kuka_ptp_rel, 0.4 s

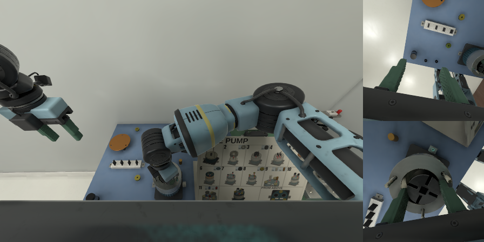R joints 95 0 -106 106 82 -79 158, 290 56 129, 4 -6 -100, -78 -63 0, 55. L joints 141 72 -121 126 -73 90 -128, 325 338 320, 0 -1 -100, 3 -100 1, 60. Torso joints 516. Base. Head 0 46. Camera 94 0 622, 70 0 -72, 0 -100 0

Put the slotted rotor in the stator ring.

R: PTP_REL {A1 0.13, A2 0.92, A3 -0.17, A4 1.42, A5 -0.56, A6 0.14, A7 0.51}
R: GRIP(45.5)
L: PTP_REL {A1 0.04, A2 -0.17, A3 0.05, A4 0.15, A5 0.08, A6 -0.03, A7 0.28}
